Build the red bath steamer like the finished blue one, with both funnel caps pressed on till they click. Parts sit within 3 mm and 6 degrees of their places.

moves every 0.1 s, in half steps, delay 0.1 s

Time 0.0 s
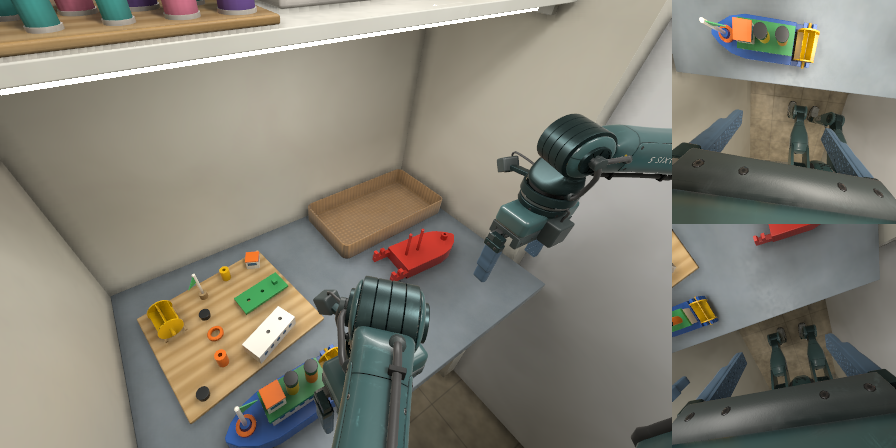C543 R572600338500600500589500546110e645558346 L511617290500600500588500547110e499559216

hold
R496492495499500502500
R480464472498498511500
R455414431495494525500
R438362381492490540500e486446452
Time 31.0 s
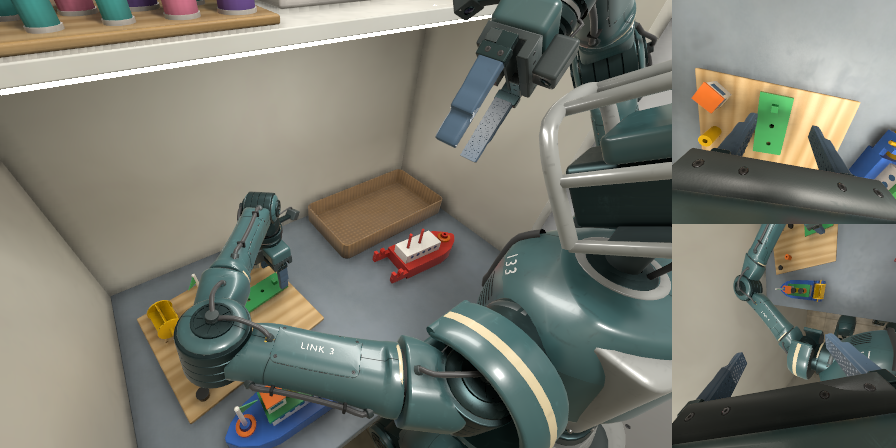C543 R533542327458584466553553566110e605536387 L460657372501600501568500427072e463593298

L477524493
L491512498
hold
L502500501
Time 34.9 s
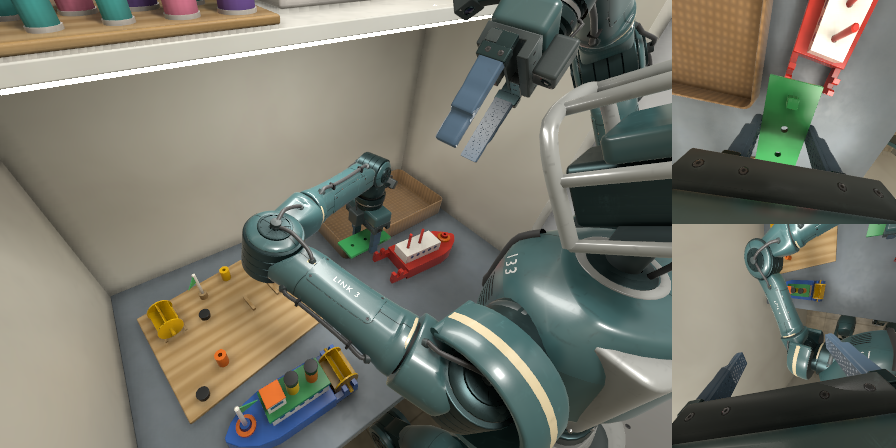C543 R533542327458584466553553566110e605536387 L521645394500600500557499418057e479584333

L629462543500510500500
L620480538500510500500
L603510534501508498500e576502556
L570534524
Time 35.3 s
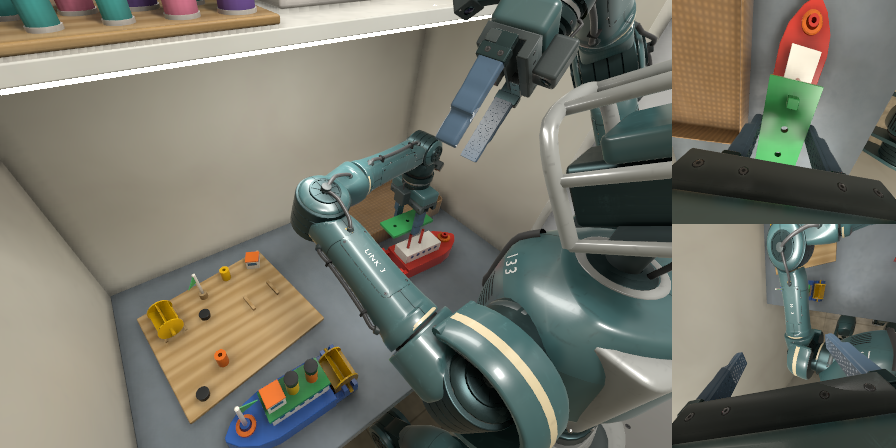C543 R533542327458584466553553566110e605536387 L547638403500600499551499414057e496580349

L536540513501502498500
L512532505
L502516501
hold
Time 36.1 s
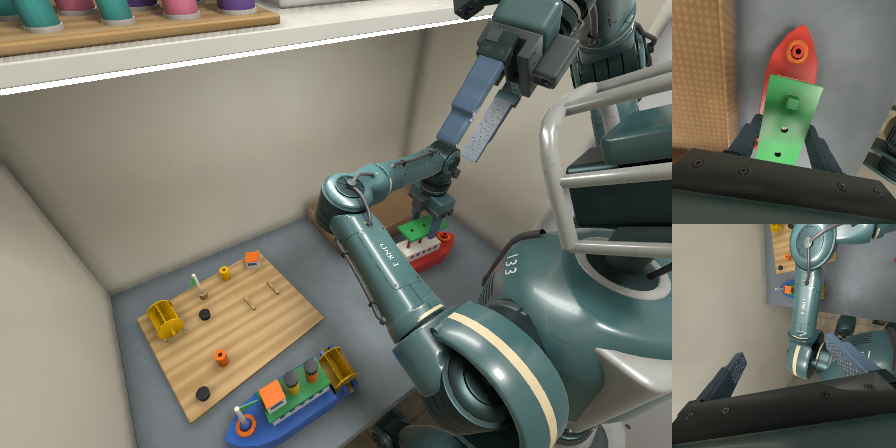C543 R533542327458584466553553566110e605536387 L557646406501600500549499413057e503584355

L500514500
L500524500
L500534500
L500544500
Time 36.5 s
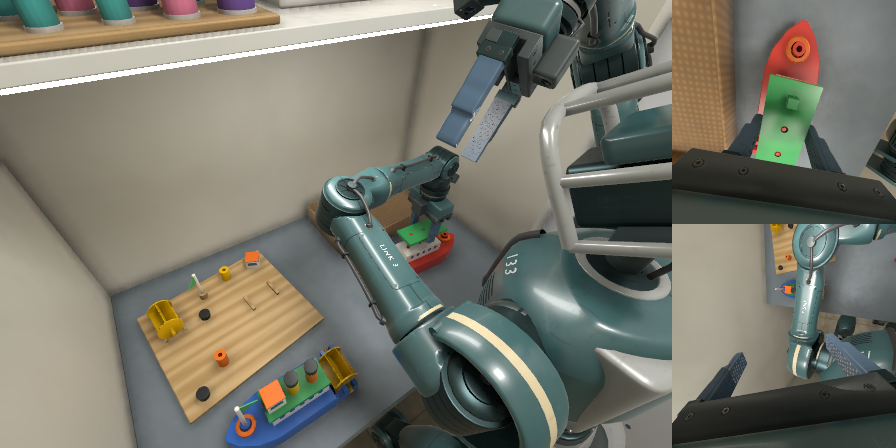C543 R533542327458584466553553566110e605536387 L557650406500600499549499413057e503586355

L500546500
L498540499
L500528500
L500514500
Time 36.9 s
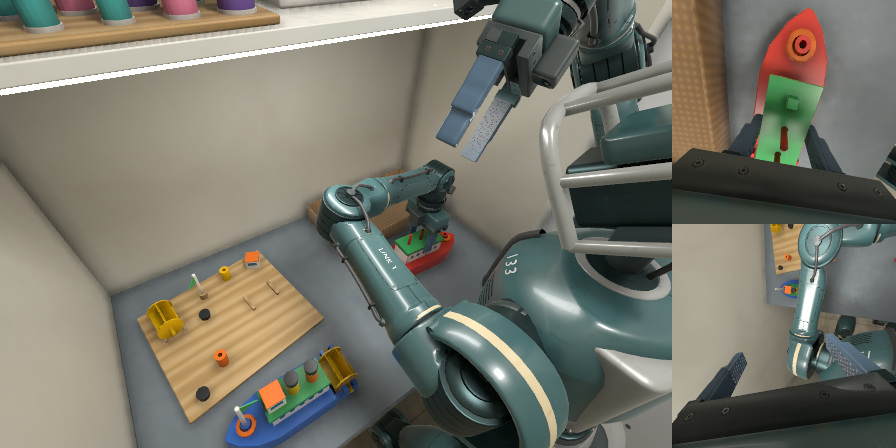C543 R533542327458584466553553566110e605536387 L557658406500600499549499413057e503591356

hold
hold
L500502500498500499510
hold
hold
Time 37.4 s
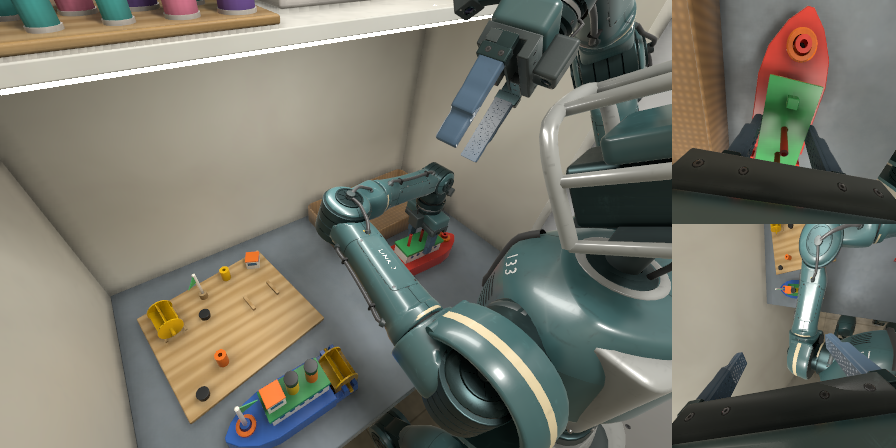C543 R533542327458584466553553566110e605536387 L557660406501600499549499413057e503592356

L500502500500500500500
hold
hold
hold
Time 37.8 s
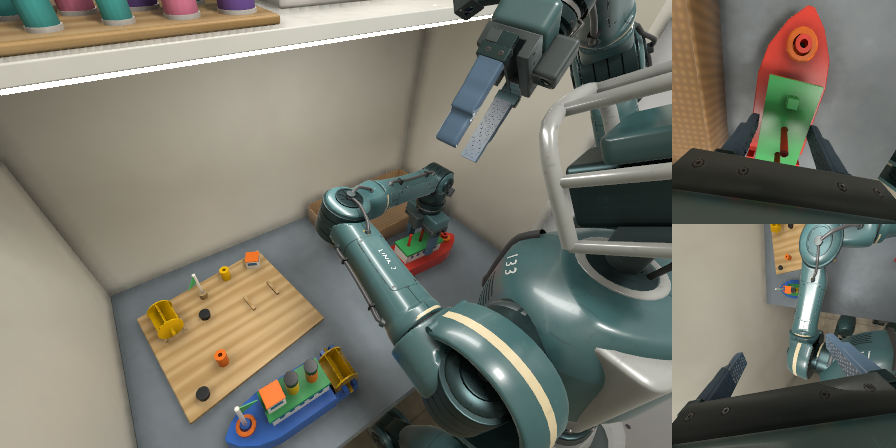C543 R533542327458584466553553566110e605536387 L557660406500600499549499413068e503592356

hold
L500496500
L497474500e500478497
L493450499500498500500
L473426498503490500500
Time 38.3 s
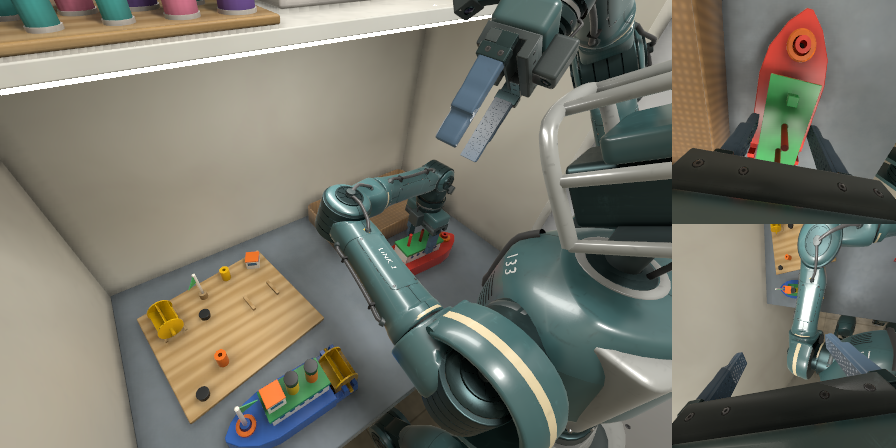C543 R533542327458584466553553566110e605536387 L557656406501600499550499413067e503590356

L447418497504482501500
L409434495506472500500
L383462494506462500500e429476438
L369492492508458499500e424490432
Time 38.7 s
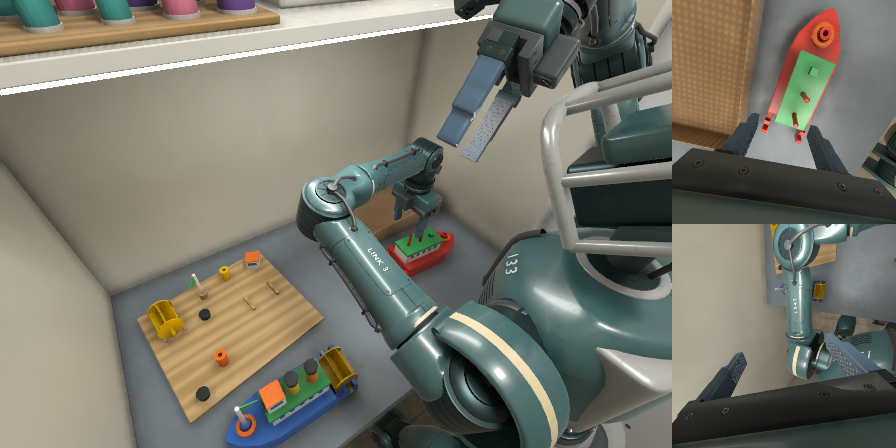C543 R533542327458584466553553566110e605536387 L543642405501600503562502422067e495582350

L368508491508458499500e429502430
L368518491508460499500e434514429
L368522491507462498500e443518432
L366524492507462498500e452520437
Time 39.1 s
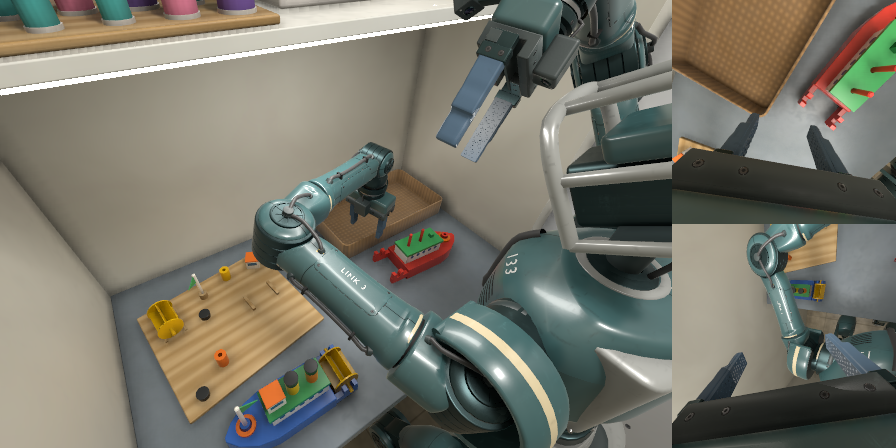C543 R533542327458584466553553566110e605536387 L516644403500600509583505444067e480582335

L366524492507462498500e457520436
L368524491508464497500e465520443
L368522491508464497500e471520448
L368522491508462497500e475524452
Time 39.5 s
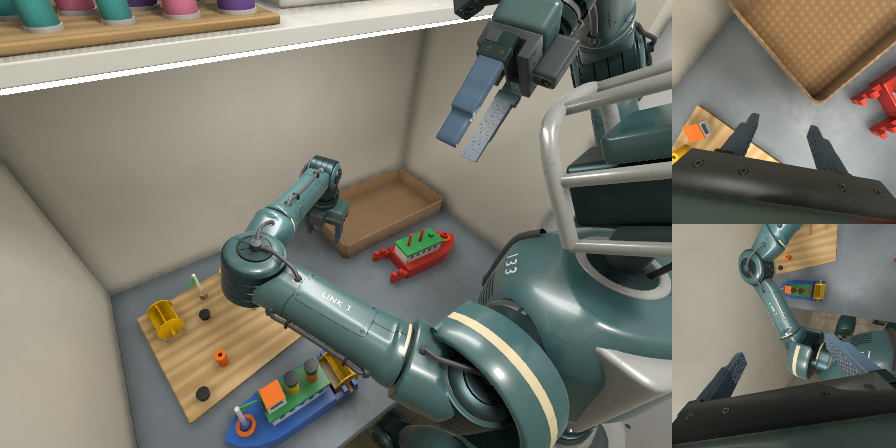C543 R533542327458584466553553566110e605536387 L488649401499599514595505468067e471587322

L368522491510462495500e480524462
L368522491510464495500e485524471
L370522491508464494500e490524484
L383522494507468495500e497520492
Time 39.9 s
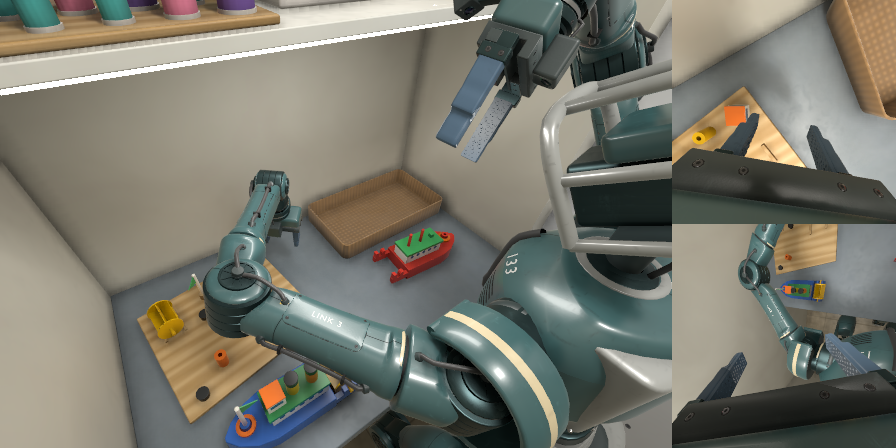C543 R533542327458584466553553566110e605536387 L460653398498598520600503495067e467592314

L402522494507472495500e499518502
L436526497505480497500
L464528498504488498500
L489518501
